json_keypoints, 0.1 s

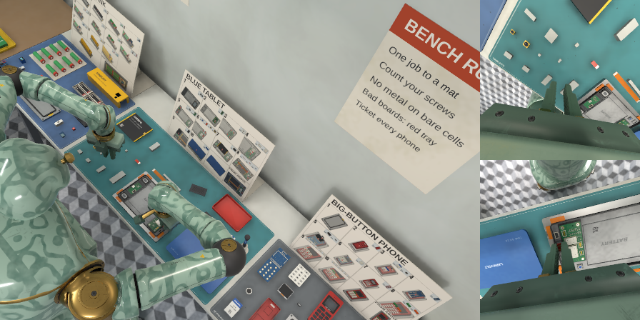R 388 -100 33, 0 -1 -100, 1 100 -1, 7. L 407 210 85, 0 0 -100, 49 -87 0, 15. Base. Camera 58 -499 1282, 48 27 -84, 68 -72 15
{"right": {"points": [388.4, -99.1, 153.5, 387.9, -113.5, 33.5, 388.2, -86.2, 33.4]}, "left": {"points": [407.0, 210.4, 205.3, 415.2, 195.0, 85.3, 398.0, 225.7, 85.4]}, "base": [0.0, 0.0, 0.000]}

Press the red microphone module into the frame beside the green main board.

{"right": {"points": [388.7, -99.5, 153.1, 388.3, -113.3, 33.2, 388.5, -86.7, 33.1]}, "left": {"points": [406.9, 210.4, 205.4, 415.0, 195.0, 85.4, 397.9, 225.7, 85.4]}}
